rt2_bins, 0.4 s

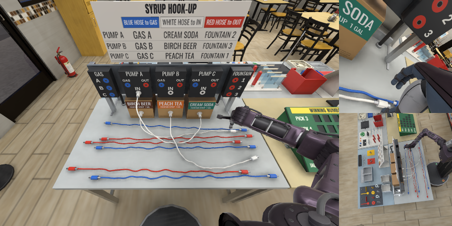R 492 -407 103, 0 -11 -99, 82 -57 7, 44, tips 13 11 104, 20 67 106, 6 68 105, -8 34 55, -18 33 50. Base. Head -9 49. Camera 128 -15 661, 65 -10 -75, -15 -99 0

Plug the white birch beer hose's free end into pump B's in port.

0 129 120 101 76 141 184 115 128 128 128 128 128 128 128 128 128 128 128 128 128 128 128 128 128 128 128 128
